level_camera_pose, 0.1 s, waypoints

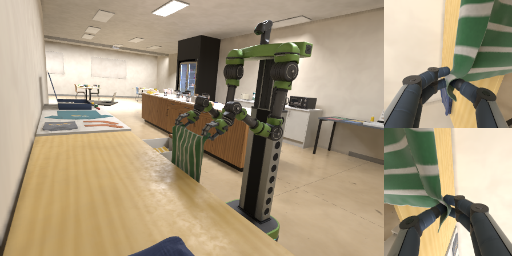R -75 268 1362, -79 36 -50, -31 -93 -20, 0, tips 0 -7 143, 12 1 145, -12 1 145. L 89 268 1102, -79 36 -50, 30 93 19, 0, tips 0 5 142, 12 -5 144, -12 -5 144. Base. Camera 1309, 2 21 98, 100 -7 0
R481567590421536450469407480000t500500500i500500500m500500500 L522567526421536450530593519000t500500500i500500500m500500500 B500500500

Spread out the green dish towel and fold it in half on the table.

R481583590428553455455415472000t500523486i500482489m500481489 L522583525428553455545585528000t500481489i500516492m500516492
